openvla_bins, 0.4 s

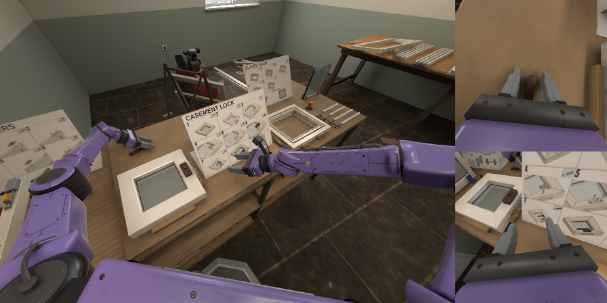R 29 44 601, -76 6 65, 44 -68 58, 59. L -425 -43 831, 54 19 82, 58 61 -53, 42. Base. Head 8 49. Camera 1497, 0 -65 -76

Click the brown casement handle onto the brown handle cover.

128 128 128 128 128 128 160 128 128 128 129 128 128 23 128 128 128 128 128
